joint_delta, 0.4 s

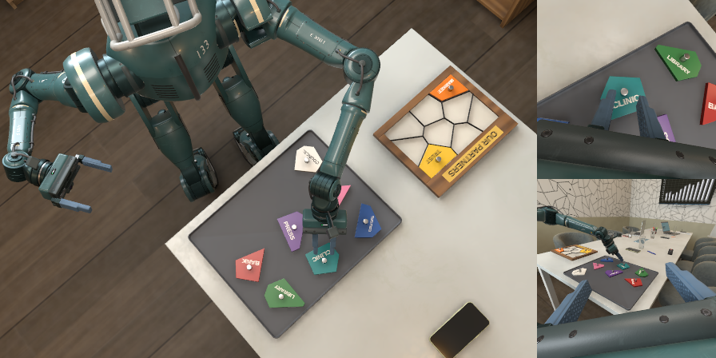R joints -52 31 69 137 -40 62 -78, 263 -321 1025, 68 73 -7, 71 -64 28, 110. L joints 84 33 -101 83 -111 42 30, 627 111 819, 52 -30 -80, -50 -87 0, 32. Torso joints 317. Base. Camera 829 -30 2271, -29 7 -95, 46 88 -8

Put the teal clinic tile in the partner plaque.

R500500499500500500499500 L494492500486501494495500 B500500500
